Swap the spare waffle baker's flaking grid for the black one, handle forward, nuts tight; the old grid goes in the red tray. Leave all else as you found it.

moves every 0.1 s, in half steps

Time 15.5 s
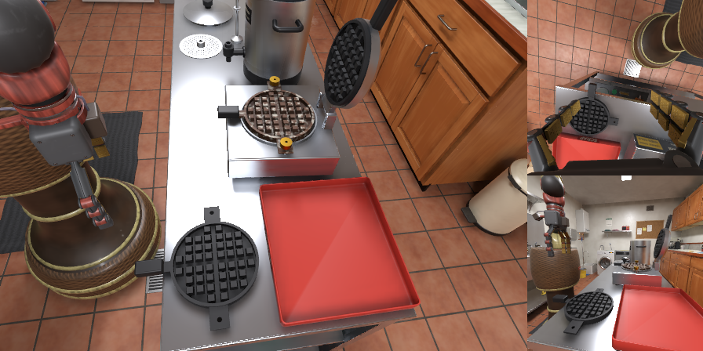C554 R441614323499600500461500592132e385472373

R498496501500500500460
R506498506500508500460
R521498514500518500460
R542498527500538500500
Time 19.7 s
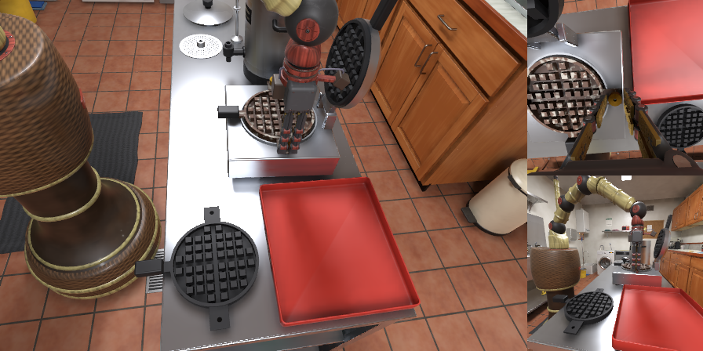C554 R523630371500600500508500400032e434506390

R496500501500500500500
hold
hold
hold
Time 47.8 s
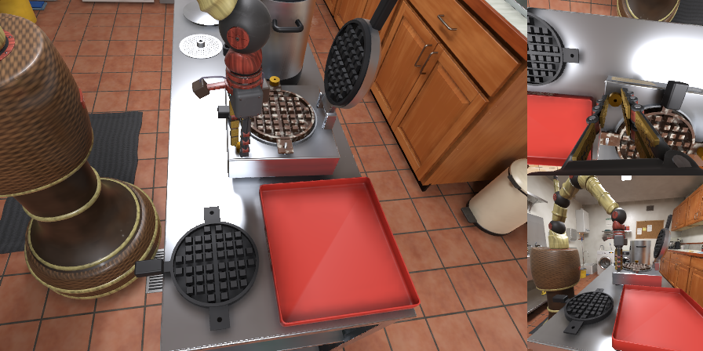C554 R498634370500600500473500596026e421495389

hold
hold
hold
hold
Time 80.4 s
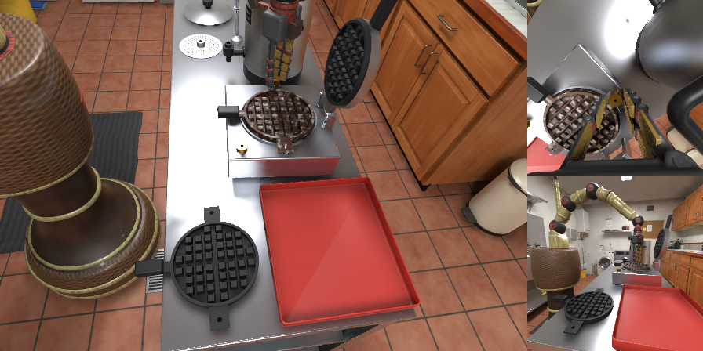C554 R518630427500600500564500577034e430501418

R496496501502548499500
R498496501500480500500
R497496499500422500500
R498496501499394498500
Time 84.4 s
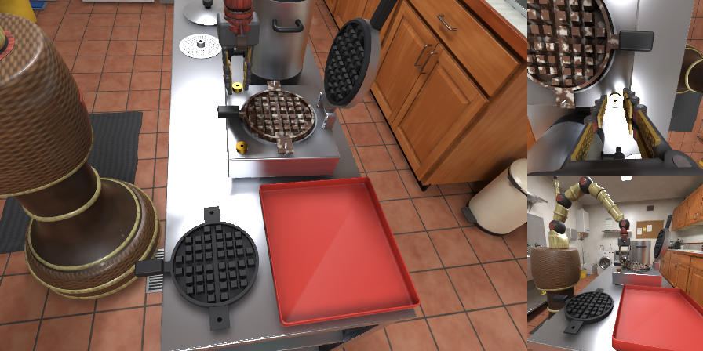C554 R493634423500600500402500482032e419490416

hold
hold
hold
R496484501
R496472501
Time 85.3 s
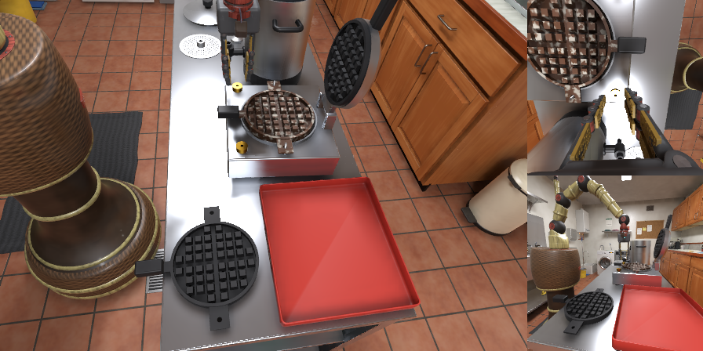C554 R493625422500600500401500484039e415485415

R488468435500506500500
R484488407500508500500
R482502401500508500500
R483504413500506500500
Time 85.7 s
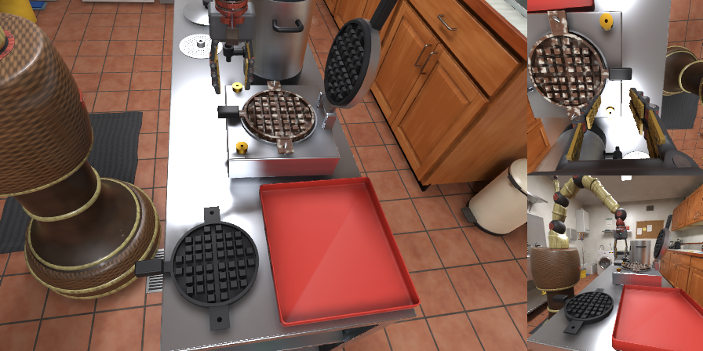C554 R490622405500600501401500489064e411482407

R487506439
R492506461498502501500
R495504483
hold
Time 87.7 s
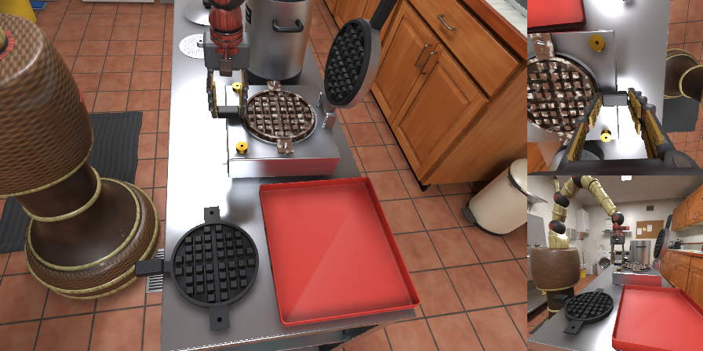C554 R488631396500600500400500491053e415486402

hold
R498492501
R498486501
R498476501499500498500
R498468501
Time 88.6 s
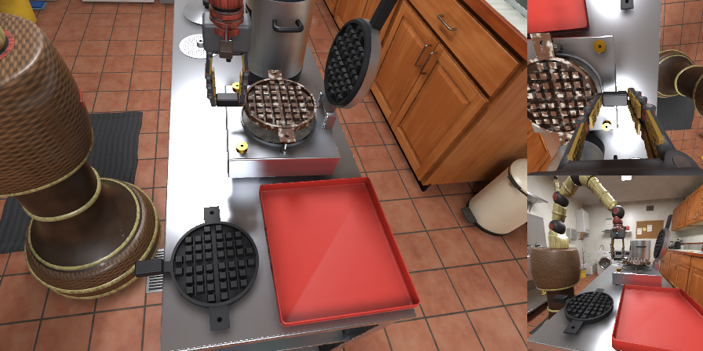C554 R488621396499600500400499490052e411481403

R501474502
R500486500
hold
R498494501500500494500
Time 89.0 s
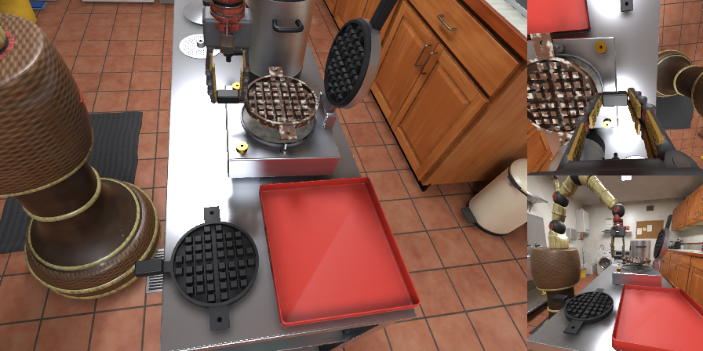C554 R488619396498600500400498490052e410480403

hold
hold
R497492484
R499492463
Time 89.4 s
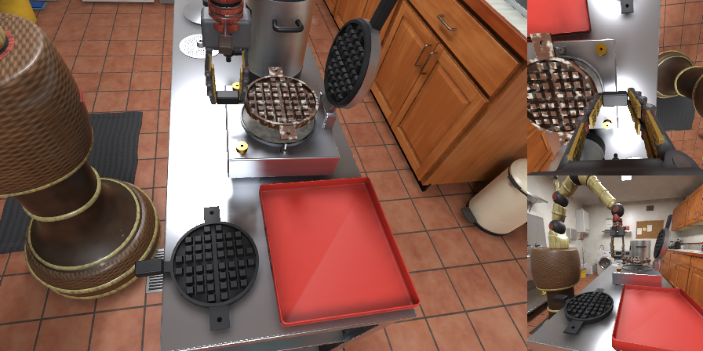C554 R488619394499600500400499490052e409480403

R499492435501500496500
R500490418
R502488405
R506488398499498496500
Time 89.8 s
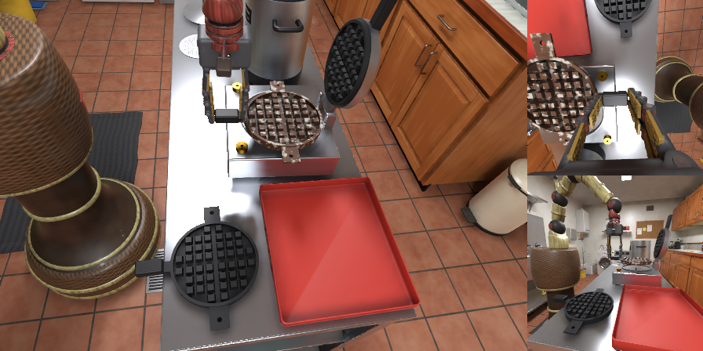C554 R489618376500600501401500490052e410481395

R517490398
R528492401
R544492407498498494500
R554494412
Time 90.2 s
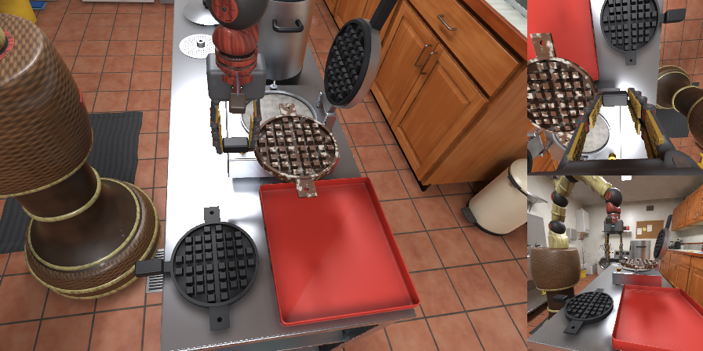C554 R496617355499600501401499488052e414486385

R562494418499498496500
R565494419
R565494421498498494500
R565494421
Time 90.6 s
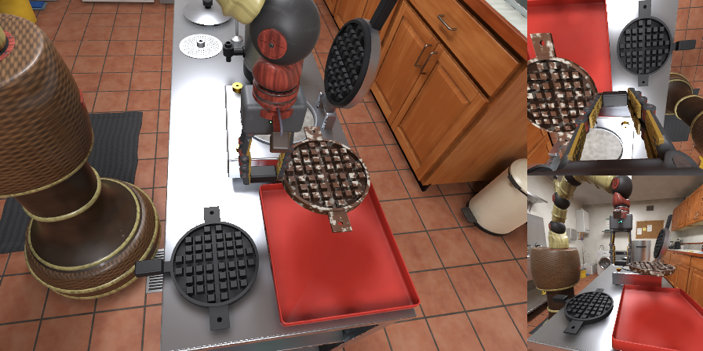C554 R510618338498600501401498487052e424498375

R564498423498498494500
R562510424
R553538435500498494500
R541564451
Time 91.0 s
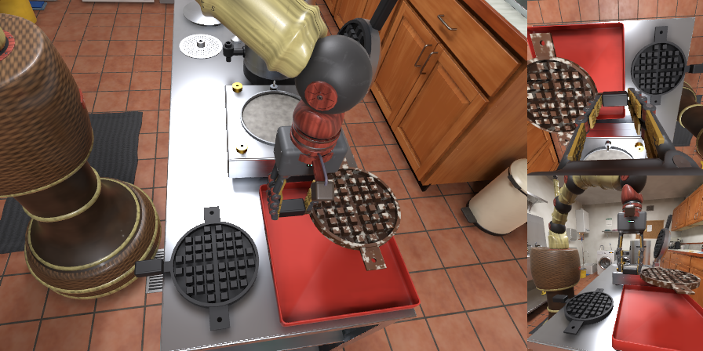C554 R522622324498600501401499486052e433515366

R523576474
R508574491
R498556501
R495538504
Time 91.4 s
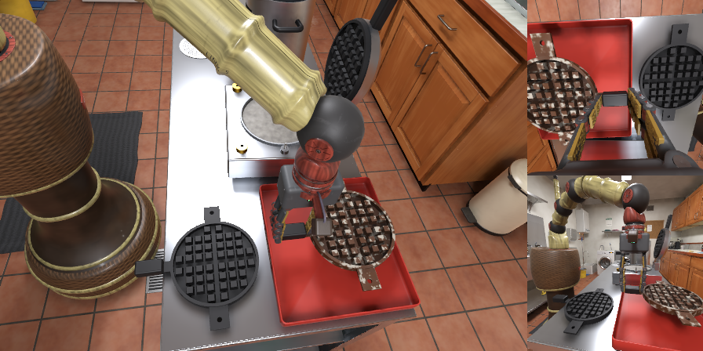C554 R525639320499600501401499486052e438528363

R499514503
hold
hold
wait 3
R497492503
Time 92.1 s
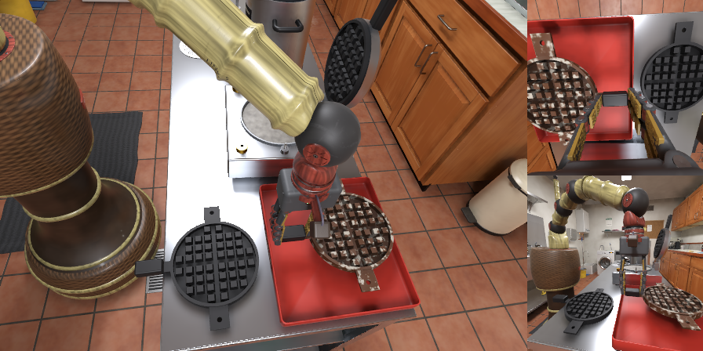C554 R525641320499600501401499486052e438530363

hold
hold
hold
R501506497
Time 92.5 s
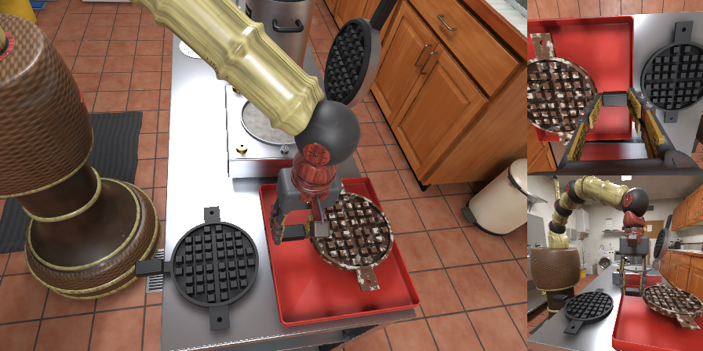C554 R525641320499600501401499486052e438529363

R505520496
R503532497
R504530499
R498524501
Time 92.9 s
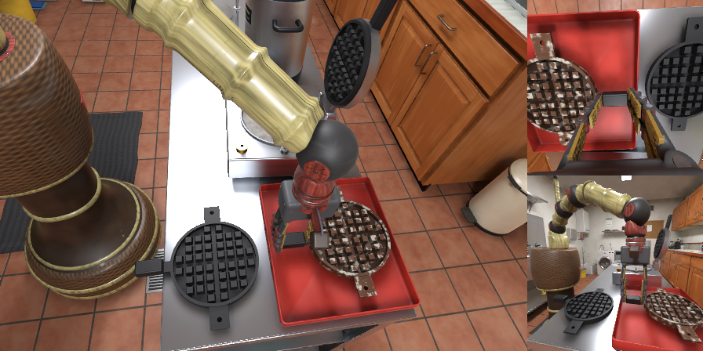C554 R527649319499600501401499486052e440536362

R496516501499500498510
R496504501499500498508
hold
hold
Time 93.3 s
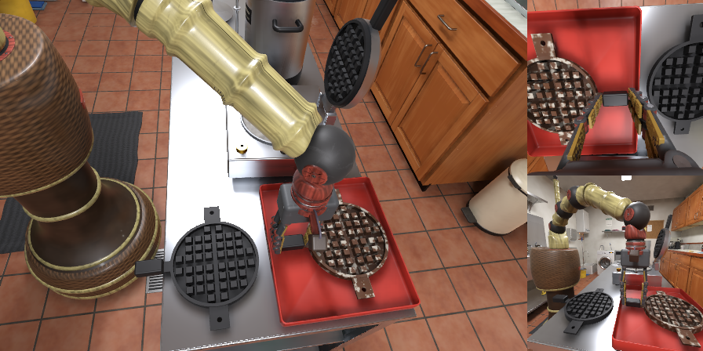C554 R527650319499600500401499486057e440538362

hold
R496500501500500500500
hold
hold
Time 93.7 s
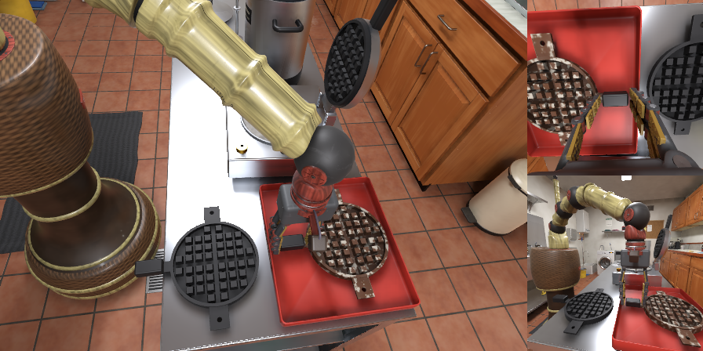C554 R527651319499600500401499486061e440538362

hold
hold
hold
R496482501
R496470501
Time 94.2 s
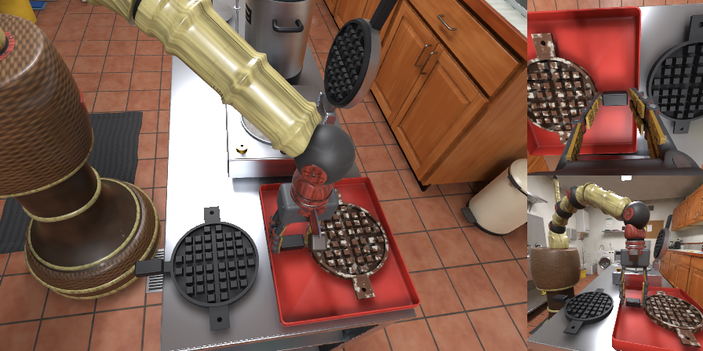C554 R526650319499600501401499486061e440537362

R498458501
R492460502500500500508
R472464496
R445470490
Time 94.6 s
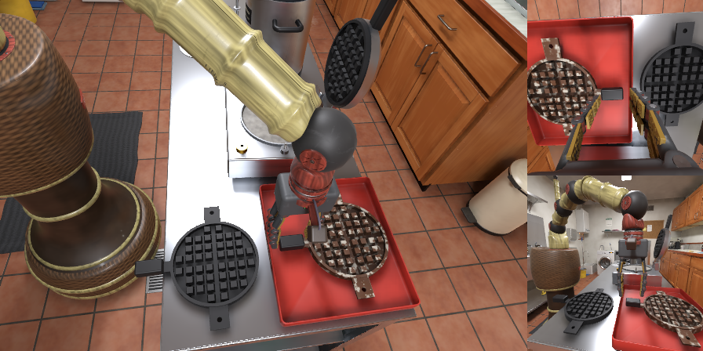C554 R523642319499600500401500486061e438530362

R412480481
R388490476
R375496476
R373498475
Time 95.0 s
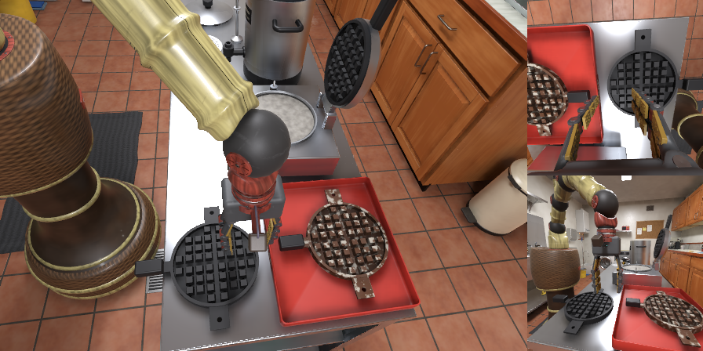C554 R500641314500600501401500486069e427514360

R373498475
R373500475499498503500
R375498474
R377498473
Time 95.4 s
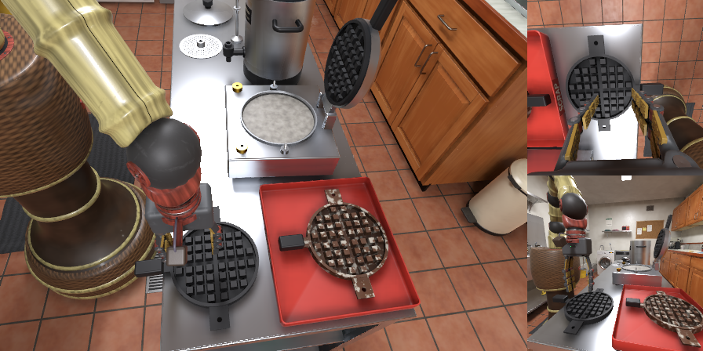C554 R474641308500600500401500485069e414502357

R388502476500500500500
R404506482
R431510488
R458512492
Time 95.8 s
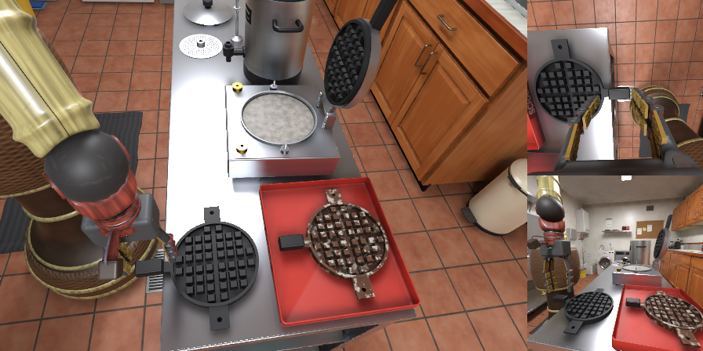C554 R456643305501600500401501485069e404497354

R480510498
hold
hold
hold
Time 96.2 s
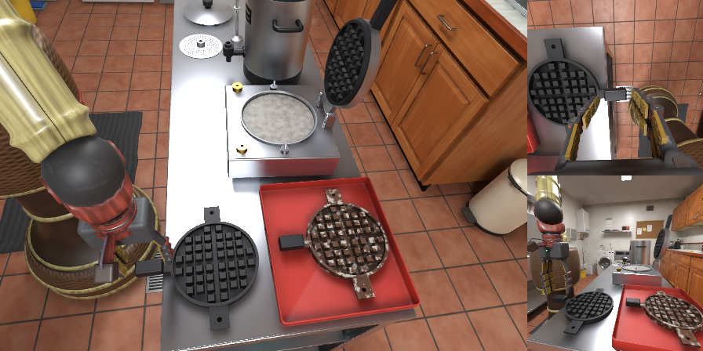C554 R455645304500600500401500485069e403498353

R496506501500500500495
R496516501
R497524503
R499522503
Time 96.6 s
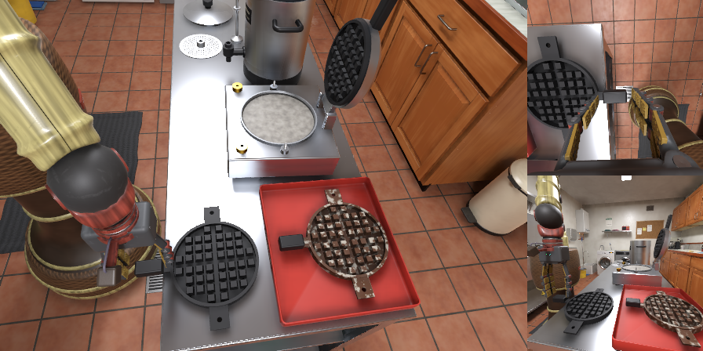C554 R455649305500600501401500485066e404500352

R499518503
R499510503500500500473
R498504501
R498498501
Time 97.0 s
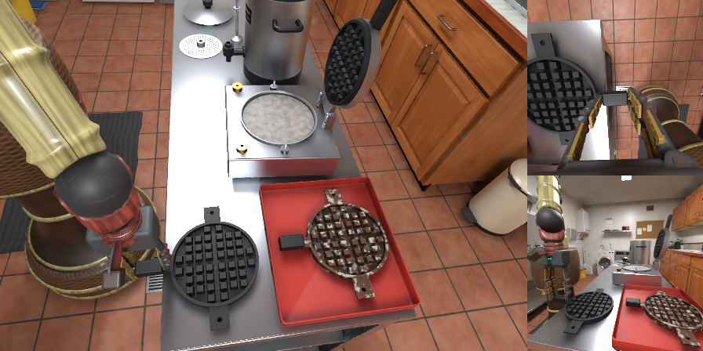C554 R455651305500600501401500485053e406502351

hold
Re509496495
hold
hold
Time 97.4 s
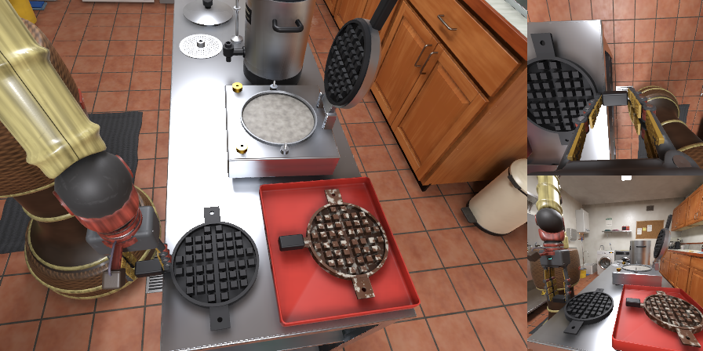C554 R455651305500600501401500484053e406501351

hold
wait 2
R496492501
R496486501
R498476501
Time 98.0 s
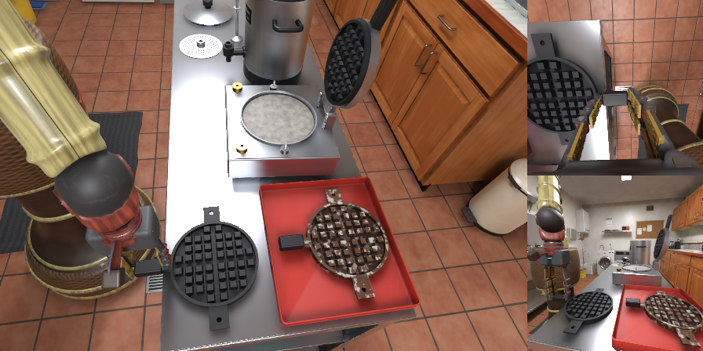C554 R455651305499600501401499485052e406501351

R500468500
R500460500
R498452501
R498452501
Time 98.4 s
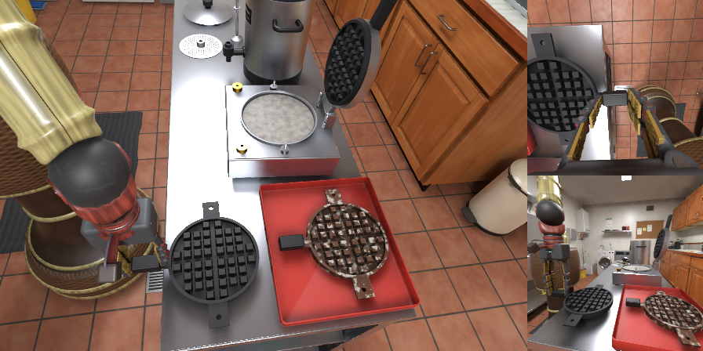C554 R455644305498600500401498484052e404497353

R499458503501500496500
R499474503
hold
hold
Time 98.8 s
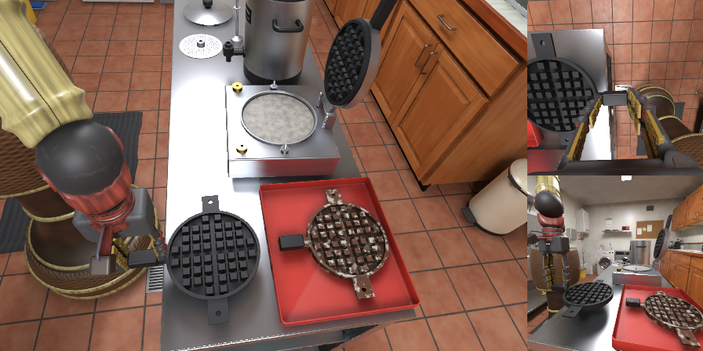C554 R455639305499600500401499484052e403494354

R498494501
R496492501500500494500
R496484501
R498470501
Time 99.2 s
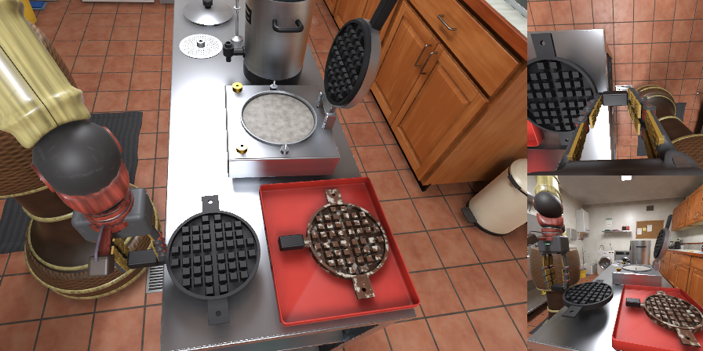C554 R455639305500600500401500484052e402493355

R500452500
R499438503
R499430503
R498428501
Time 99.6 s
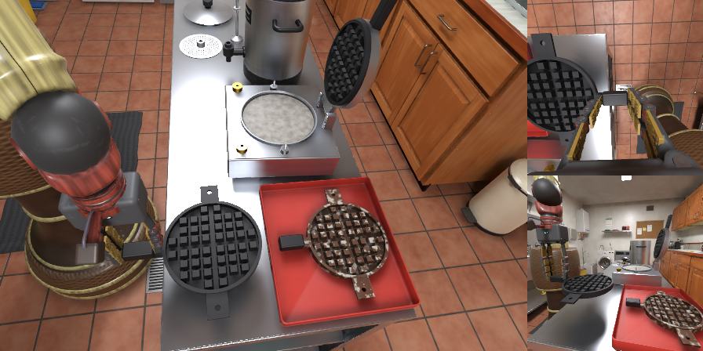C554 R455628305500600500401500484052e398488358

R501436510
R507444529
R520458557
R531476585501502496500
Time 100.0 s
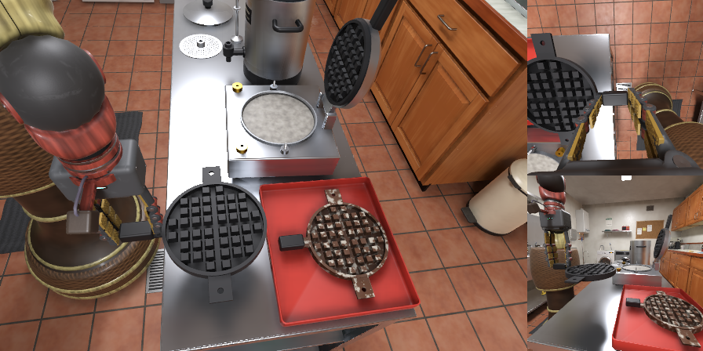C554 R457617310500600500401500485052e396481364

R534492603
R535498606501502497500
R535498604
R535498604503502497500
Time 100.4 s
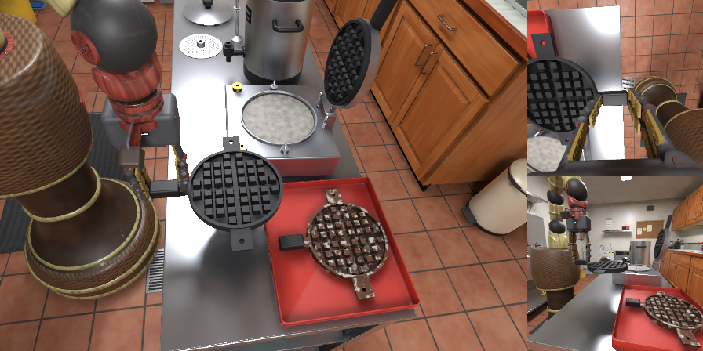C554 R465617332499600499401499487052e398479375

R535496606503502495500
R535494606503504495500
R535496606
R537496606503502495500
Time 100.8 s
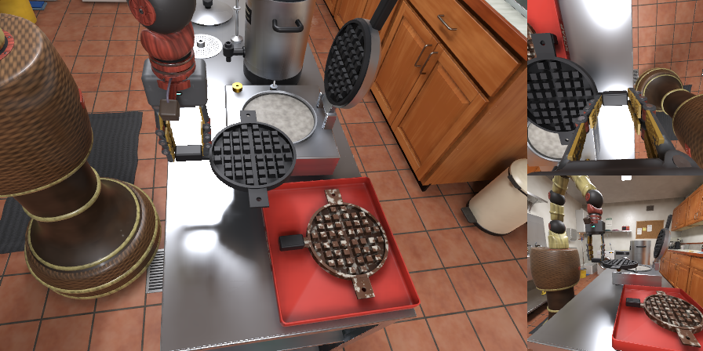C554 R473618354499600499401499489052e402478385

R537496606503502495500
R535496604
R535496604503502497500
R535496606
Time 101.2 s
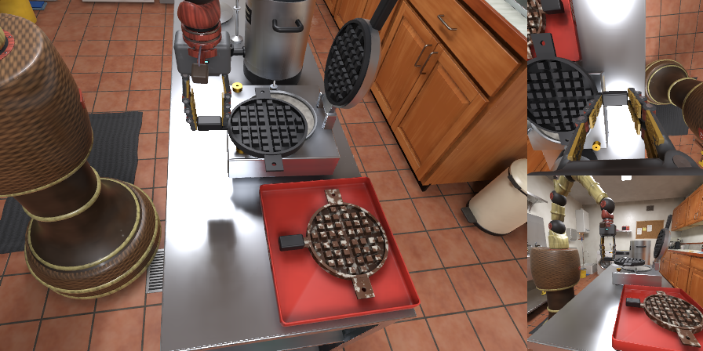C554 R480618373499600499401499490052e405478394

R535500600
R531508593
R523516568
R511524534
